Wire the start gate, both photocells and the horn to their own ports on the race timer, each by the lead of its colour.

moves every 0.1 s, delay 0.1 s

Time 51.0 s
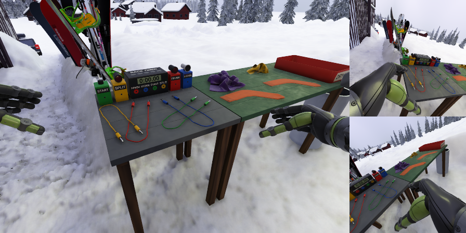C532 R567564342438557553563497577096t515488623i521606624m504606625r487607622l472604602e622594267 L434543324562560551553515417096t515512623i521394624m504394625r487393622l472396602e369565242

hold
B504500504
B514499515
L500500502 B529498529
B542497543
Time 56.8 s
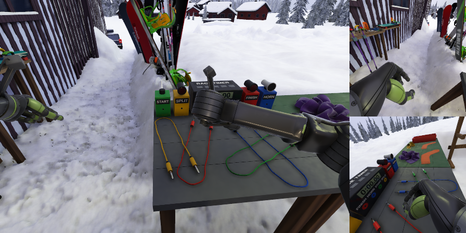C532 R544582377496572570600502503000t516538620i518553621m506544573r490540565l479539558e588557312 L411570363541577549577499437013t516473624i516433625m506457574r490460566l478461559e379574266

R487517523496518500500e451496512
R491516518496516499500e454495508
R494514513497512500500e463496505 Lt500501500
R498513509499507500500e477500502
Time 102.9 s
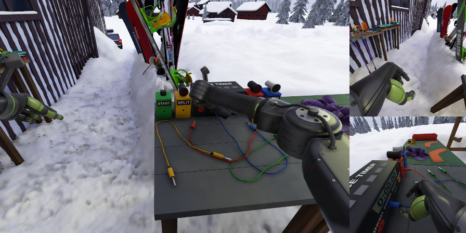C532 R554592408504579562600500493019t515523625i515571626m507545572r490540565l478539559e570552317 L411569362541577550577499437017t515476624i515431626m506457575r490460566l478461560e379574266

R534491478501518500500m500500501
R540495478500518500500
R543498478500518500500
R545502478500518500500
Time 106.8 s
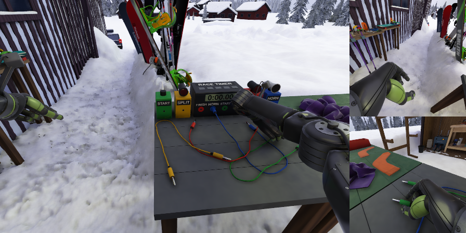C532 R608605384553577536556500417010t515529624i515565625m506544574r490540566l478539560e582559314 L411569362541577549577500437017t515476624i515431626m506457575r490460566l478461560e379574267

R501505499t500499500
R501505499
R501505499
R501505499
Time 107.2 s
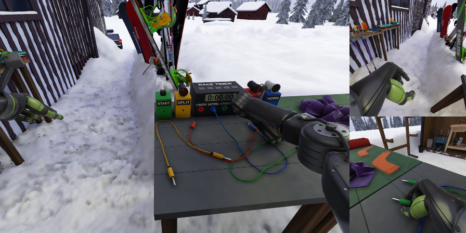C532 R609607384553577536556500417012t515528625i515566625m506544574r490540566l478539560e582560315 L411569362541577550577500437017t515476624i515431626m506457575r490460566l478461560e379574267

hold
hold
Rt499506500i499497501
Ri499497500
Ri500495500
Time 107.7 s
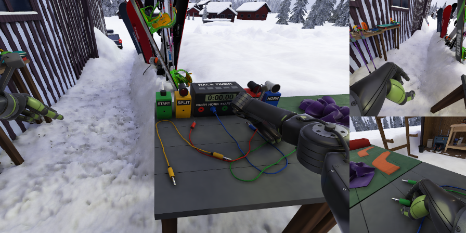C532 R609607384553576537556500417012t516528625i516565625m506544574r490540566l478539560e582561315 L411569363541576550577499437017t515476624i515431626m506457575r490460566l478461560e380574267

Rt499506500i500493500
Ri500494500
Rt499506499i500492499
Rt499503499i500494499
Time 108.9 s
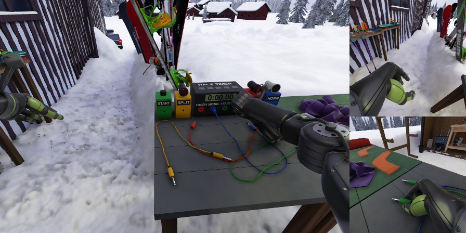C532 R609607384553577537557500418000t515537624i517560626m506544569r490540561l480539555e582560314 L411569362541577549577499437017t515476624i515431626m506457575r490460566l478461560e379574267

R489485501500487500500t503515495i502482494m500500497r500501497l500500498
R484485503500483500500t503512496i501485495m500500497l500501498
R479488506500481500500m500500497
R475489508500480500500t503515495i501484494r499501498
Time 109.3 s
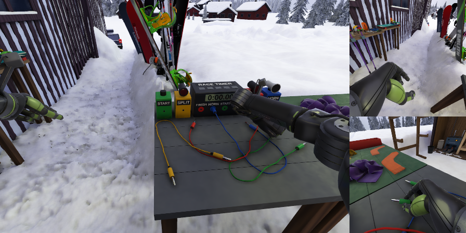C532 R604601385545577545571500429001t515536624i517560626m506544565r491540558l479539553e589555312 L411568362541577550577500437017t515476624i515431626m506457575r490460566l478461560e379574267

R471491509501480500500t502514495i501486495m500501498l500501499
R470493510501481500500i502486495r499501499
R469494512500481500500r500502499l500501499
R468495513500481500500
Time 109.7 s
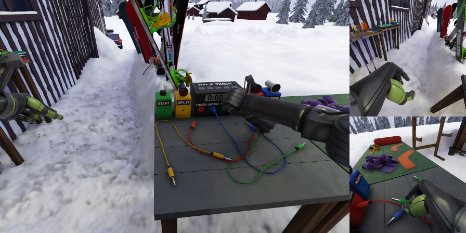C532 R591598390530577557588500453002t515535624i516559626m507545563r490541556l478541551e592552310 L411569362541577549577500437017t515476624i515431626m506457575r490460566l478461560e379574267

R469497513500481500500
R471499513500480500500
R474499513500480501500
R478500512501481501500
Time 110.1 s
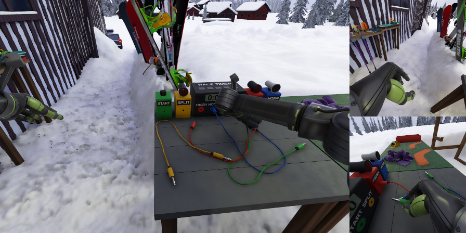C532 R577597397513577562598500480002t515535624i516559626m507545562r490543556l478541551e590551311 L411569362541577549577499437017t515476624i515431626m506457575r490460566l478461560e379574267

R484501510501484500500
R489502508500486500500
R494502506500490500500
R497502505500494500500
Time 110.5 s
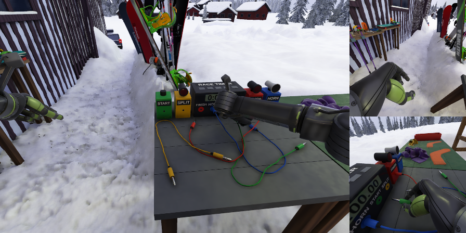C532 R569598402497577563600500505002t515535624i516559626m507545562r490543556l478541551e591551310 L411569362541577549577500437017t515476624i515431626m506457575r490460566l478461560e379574267

R498502504
R499501503
hold
hold
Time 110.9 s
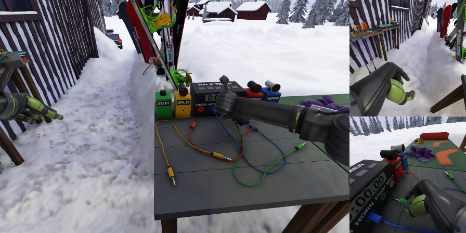C532 R567599404494577563599500511002t515535624i516559626m507545562r490543556l478541551e591552311 L411569362541577549577500437017t515476624i515431626m506457575r490460566l478461560e379574267

R500498500
R499497505499501500500
R496496510498503500500
R495497512498503500500
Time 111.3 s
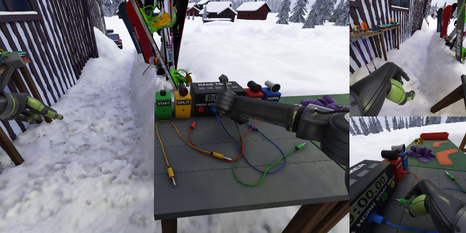C532 R567598406494578562600500509002t515535624i516559626m507545562r490543556l478541551e589551311 L411569362541577550577500437017t515476624i515431626m506457575r490460566l478461560e379574267

R496497511498503500500
R498497508
R499497505
hold
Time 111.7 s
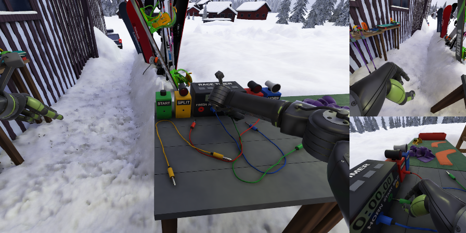C532 R565598410496580560600500506002t515535624i516559626m507545562r490543556l478541551e582552314 L411569362541577549577499437017t515476624i515431626m506457575r490460566l478461560e379574267

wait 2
R501499500
R501500501499500500500
R501500501
R501499501
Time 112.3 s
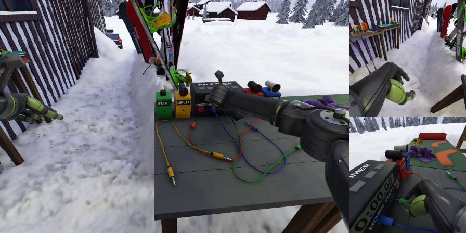C532 R565598411496580560600500506002t515535624i516559626m507545562r490543556l478541551e581552315 L411569362541577550577500437017t515476624i515431626m506457575r490460566l478461560e379574267

R500499501
R500499502
R500499502
R500499502
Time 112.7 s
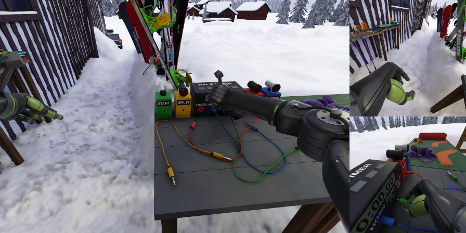C532 R565598412497580560600500506002t515535624i516559626m507545562r490543556l478541551e579552315 L411569362541577550577500437017t515476624i515431626m506457575r490460566l478461560e379574267

R500499502
R500499502
R500499502
R500499502t503514495
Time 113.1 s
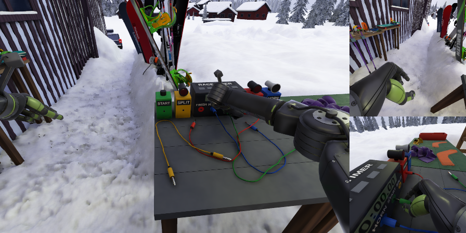C532 R565598413497580560600500506002t515535624i516559626m507545562r490543556l478541551e578553316 L411569362541577549577500437017t515476624i515431626m506457575r490460566l478461560e379574267

R500499502
R500499503
R501499499t504518494i503483493
Ri503482493
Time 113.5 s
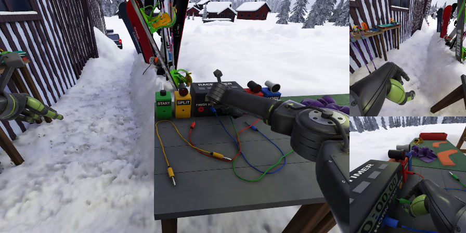C532 R565598414497580560600500506002t515536624i516560626m507545562r490543556l478541551e576553316 L411569362541577550577500437017t515476624i515431626m506457575r490460566l478461560e379574267

Rt503518494
hold
hold
hold
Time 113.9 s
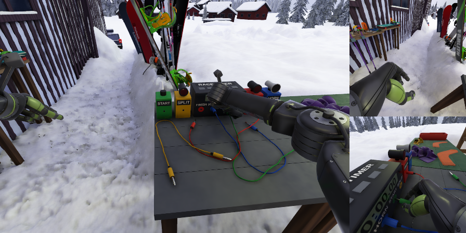C532 R565598414496580560600500506001t516536624i516559626m507545562r490543556l478541551e577553316 L411569362541577549577499437017t515476624i515431626m506457575r490460566l478461560e379574267

R499499499t502514496i502487496l500501500
R498499500
Rt502513496
Rt503514495i503484494
R500499501t503516494i503482493
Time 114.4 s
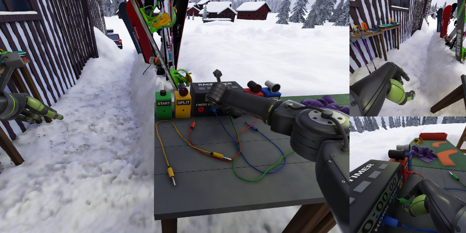C532 R565598414497580560600500506001t516536625i515560626m507545562r490543556l478542551e577553316 L411569362541577550577500437017t515476624i515431626m506457575r490460566l478461560e379574267

Rt503518493i503479492
R499499502t504521492i504478491
R499499503t504523491i505476490
R499499504t505526489i505473488
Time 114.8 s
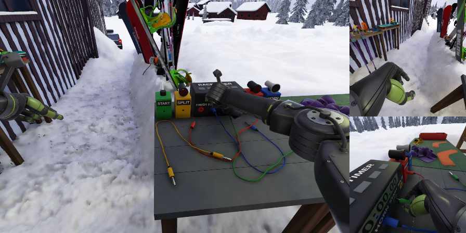C532 R565598415497580560600500505001t515536624i516560626m507545562r490543556l478542551e576553316 L411569362541577550577500437017t515476624i515431626m506457575r490460566l478461560e379574267

R498500504
R498500505
R498499505t505525489
R498499504
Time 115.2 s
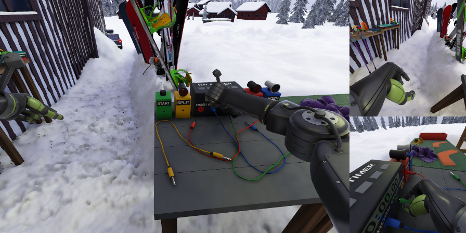C532 R565598416497580560600500505001t515537624i516560626m507545562r490543556l478542551e574553317 L411569362541577549577500437017t515476624i515431626m506457575r490460566l478461560e379574267

R498499503
R498499503
hold
hold
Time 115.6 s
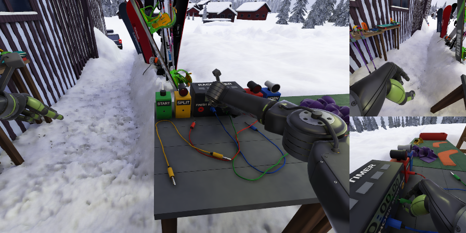C532 R565598417497580560600500505000t515537624i516560626m507545562r490543556l478542551e573554317 L411569363541577550577500437017t515476624i515431626m506457575r490460566l478461560e379574267

R497498501t506526489i505471487
R497498500t506527488i505470486
R497498500t506528487i506469485
R497497500
hold
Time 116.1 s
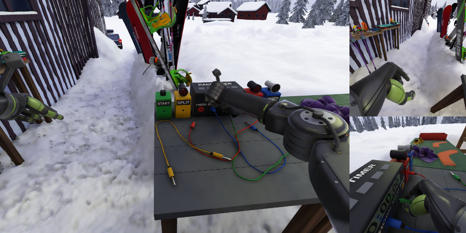C532 R565598416497580560600500505000t515538624i515560626m507545562r490543556l478542551e573554317 L411569362541577549577500437017t515476624i515431626m506457575r490460566l478461560e379574267

hold
R496498501
R496498502
R496498503
R496498504
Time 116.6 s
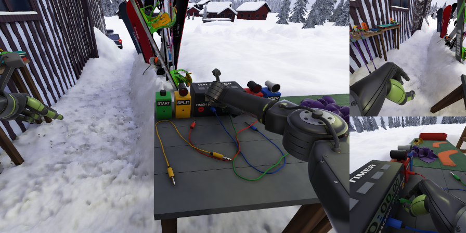C532 R564597416497580560600500505000t515538624i515560626m507545562r490543556l478542551e573554317 L411568362541577550577500437017t515476624i515431626m506457575r490460566l478461560e379574267

R496498505
R496498507
R496498507
R495499507
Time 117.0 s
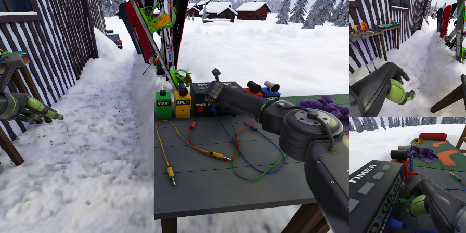C532 R564597418497580559600500505000t513538624i515560626m507545562r490543556l478542551e571554318 L411568363541577550577500437017t515476624i515431626m506457575r490460566l478461560e379574267

Rt510527488
R496499506t506527487
hold
R496500505
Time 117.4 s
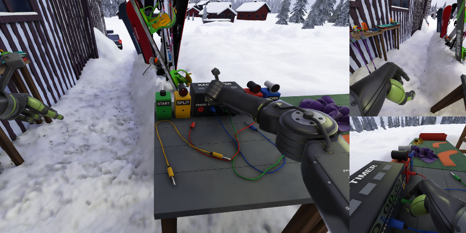C532 R564597418498580559600500505000t512539623i515560626m507545562r490543556l478542551e569554318 L411568363541576550577500437017t515476624i515431626m506457575r490460566l478461560e379574268

hold
R496500503
R497500500
R498500498
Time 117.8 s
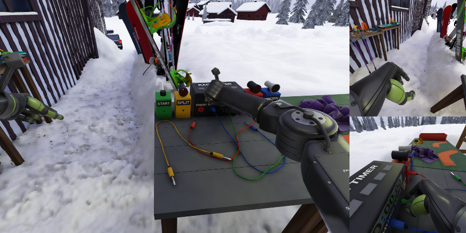C532 R564597418498580560600500504000t511539623i515560626m507545562r490543556l478542551e569554318 L411568363541577550577500437017t515476624i515431626m506457575r490460566l478461560e379574267

R498500497
hold
Rt507525489i506470486
Rt503513496i503485495
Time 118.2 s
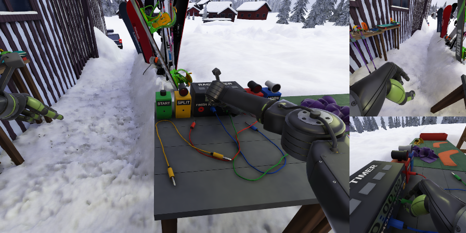C532 R564597417497580560600500505000t512539623i515560626m507545562r490543556l478542551e572554317 L411569362541577549577500437017t515476624i515431626m506457575r490460566l478461560e379574267

Rt499500500i500501500
Rt499498500i499502500
Rt500496500i499503500
Rt501490500i499505499m500499503r500498502l500499502
Rt502492500m500499504r500499504
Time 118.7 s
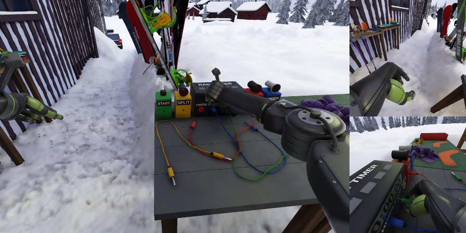C532 R564597417497580560600500506003t512537624i515565627m507545562r490543556l478542551e572553317 L411569362541577550577500437017t515476624i515431626m506457575r490460566l478461560e379574267

Rt502494500i500502498m500499508r500497505l501498505
Rt502498501i500500499m500500505r500499506l501497504
Ri500498500m500500503l501499505
Ri500497501m500500502r500500504l500499504
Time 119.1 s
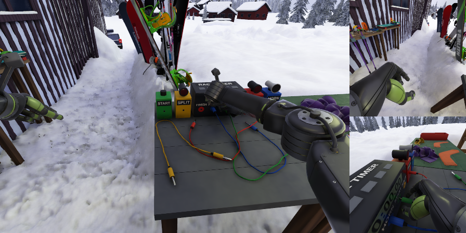C532 R564597417496580560600500506012t514528624i515568625m507544569r490540561l478540555e572553317 L411569362541577549577499437017t515476624i515431626m506457575r490460566l478461560e379574266

Rt501500500l500500502
Ri500498500m500500502r500500502l500500502
Rm500500502
R503500491m500500502
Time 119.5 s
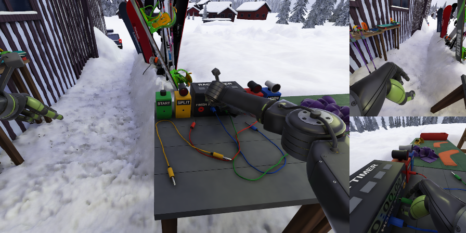C532 R564597417497580560600500506012t515528624i515567626m507544571r490540565l478539559e572553317 L411569362541577550577500437017t515476624i515431626m506457575r490460566l478461560e379574267

R506503479t500501500i500498499m499500503
R507503479t500505500i500498500
Ri500499500
R501500498t500505500i500501500
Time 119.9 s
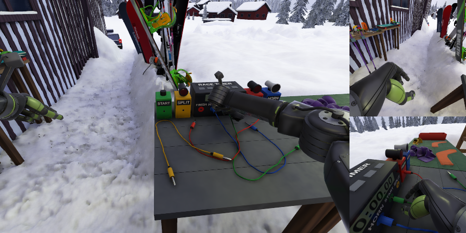C532 R566598411497580560600500506008t515531624i515565625m506543574r490540566l478539560e580552315 L411568362541577550577500436017t515476624i515431626m506457575r490460566l478461560e379574267

Rt500504500
Rt500504500
Rt500504500
R500499500t500504500
